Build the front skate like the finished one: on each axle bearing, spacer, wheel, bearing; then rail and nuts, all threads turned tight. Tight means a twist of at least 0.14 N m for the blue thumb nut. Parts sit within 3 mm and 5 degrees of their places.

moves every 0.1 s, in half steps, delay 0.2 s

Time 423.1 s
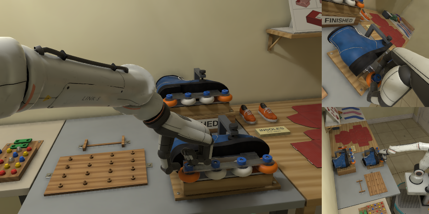C522 R513608398500600500590500544013t525543655i525593657m508562606r486557594l470556585e444517288

hold
Rt500500499i500498499m500500499r500500499l501500499
Rt500506497i501491497m500500496r500500497l501500497
Rt501513494i502485494m500500495r500500496l501500496
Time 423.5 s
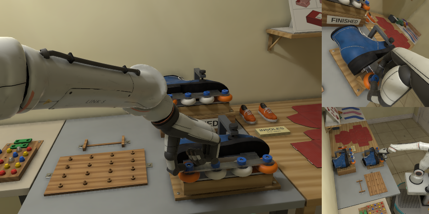C522 R515608397500600499586501552010t525545655i524592656m508562605r486557594l470556585e443517288

Rt502518492i503482492m500500495r500500496
Rm500500495r500500496l501501496
Rt502519492i503483492m500500496r500500496
Rm500500496r500501496l501501497
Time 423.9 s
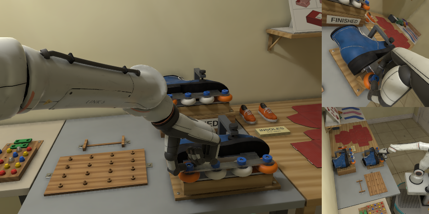C522 R515608397500600499586501552006t524547653i525587655m509562600r486557590l470556581e443517288

Rm500500496r500501496l500501497
Rm500500496r500501496l500501497
R500500500500502500500m501500496r500501496l500501497
R500502500500514500500m500501497r500501497l500501497
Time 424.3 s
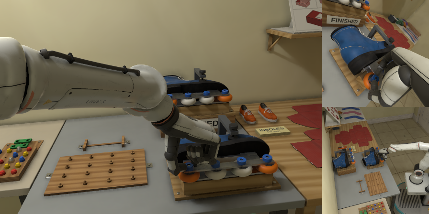C522 R515608397500600500586500552005t524548654i525587655m509562595r486557585l470557577e443517288

R500502500500528500500
R500502498500534500500m500502498r499502498l500501498
R500502498500534500500
R500502498498534500500
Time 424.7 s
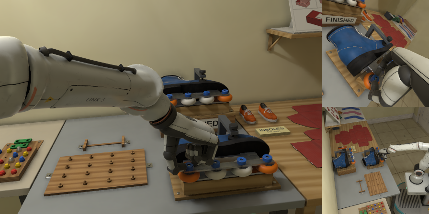C522 R515608398500600500590500543006t523548654i525587655m509563591r486558581l469559573e444516289

R500502498498534500500t505518492r500502499
R500502500498534502500
R500502500498534502500
R500504498498534500500
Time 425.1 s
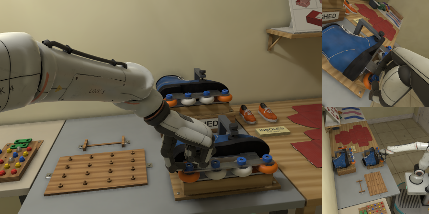C522 R515608397501600500598499519006t522548654i525587655m509564589r486560580l469560572e447516293

R500504498498534500500
R500504498498534502500
R500504500498534502500t507518491
R498504498498534500500
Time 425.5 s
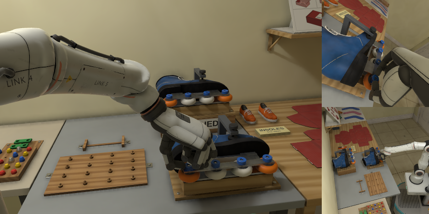C522 R515608397500600500600500494006t521548654i525587655m509564589r486561579l469560572e450515300

R498504498498532500500
R500504498500522502500
hold
hold
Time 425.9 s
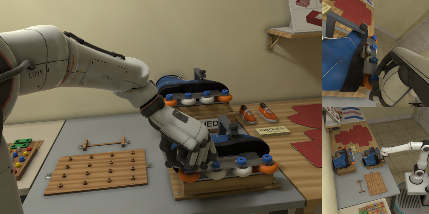C522 R514608397501600500596499471006t521548654i525587655m509564589r486561579l469560572e452515307

R500500500500500500500t509519491
hold
hold
hold
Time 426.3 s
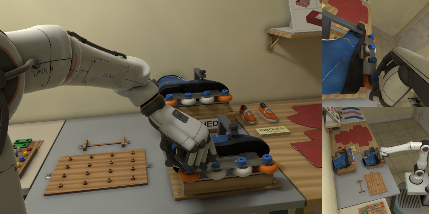C522 R514608397500600501595500468006t521548654i525586655m509564589r486561579l469560572e452515308

R500500500500500500500
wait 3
Rt509518492i503485493
Rt504509497i501492497
Rt499500500i500499500
Rt499499500i499501500
Rt500498500i500502500
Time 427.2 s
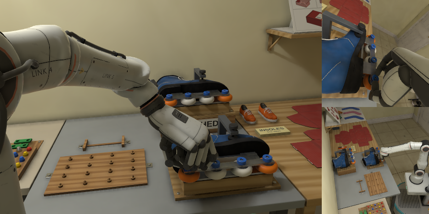C522 R514608397500600501595500469006t522548654i525587655m509564589r486561579l469560572e452515308

Rt501498500i500502500
R500500498t501497500i500503500r501500500l499500500
Rt501497500
Rm500500501r500500501l500500501
Rt501498500m500498506r499498506l502498505
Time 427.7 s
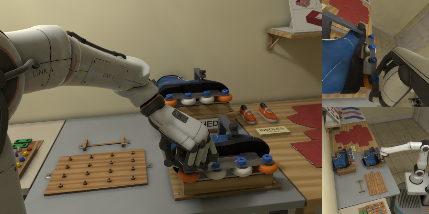C522 R514608397500600501595500468012t521544654i525590656m509564589r487561579l468560572e452515308

Rt502498501m500497510r499498505l501499505
R500490500498502500500i499501501m500498511r500495506l501498504
R500478498m500500509r500497505l501496505
R497462496500502502500t501500500m500501506r500498505l501497505
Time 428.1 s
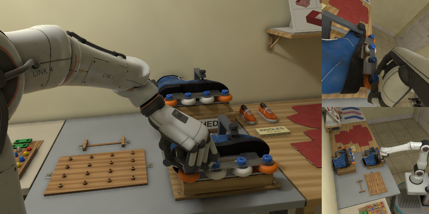C522 R514608397500600500595500468014t523541654i525591656m509561597r486559585l469558577e452515308

R494446491l501498504
R487432482500500500500t500495500i499506500r500500503l501500503
R479424471t499489504i498511504r500500503
R471424465t495485513i497515514m499500501l500501502
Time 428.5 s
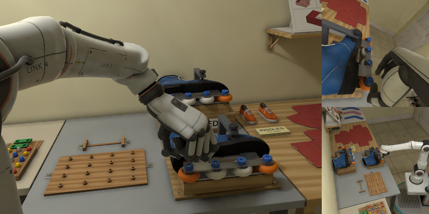C522 R513598396500600500594500467015t524541654i524592657m509562604r486556590l470555582e452515306

R468430459t498485519i498514519r500501502
R471436463t499492515m500500501
R476442468
R484462479t501498503
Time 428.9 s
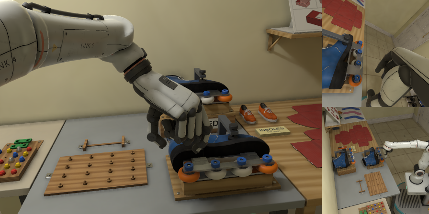C522 R507583389500600501594500467042t520523671i521611674m508562605r486557593l470555584e449515296

Rt501499501
Rt501500500
Rt500499500
hold
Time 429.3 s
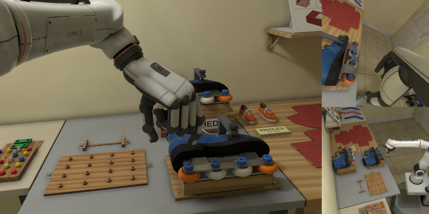C522 R504576385500600500594500467044t522521676i521612677m509562606r486557594l470555584e448516291

R500498498
hold
hold
hold
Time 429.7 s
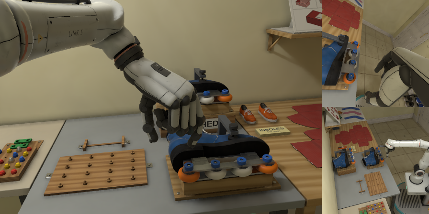C522 R504576385500600500594500467045t522520676i521612677m509562606r486557594l470555584e448516291

hold
hold
hold
hold
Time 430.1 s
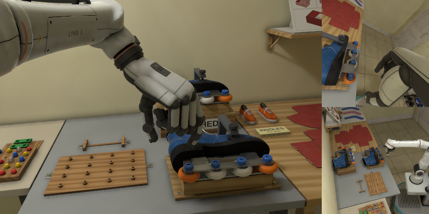C522 R504576385500600500594500467045t522520676i521612677m509562606r486557594l470555584e448516291

done
